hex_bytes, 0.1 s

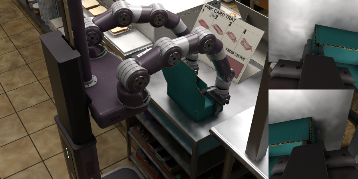R 337 1270 1336, -14 99 -7, 50 1 -87, 13. L 218 1256 1544, -15 99 -8, 49 0 -87, 13. Base. Camera 1287, -3 64 77, 100 4 0

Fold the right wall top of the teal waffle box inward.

800800800800800800F4A7FB7FA827800800800EC4800800800
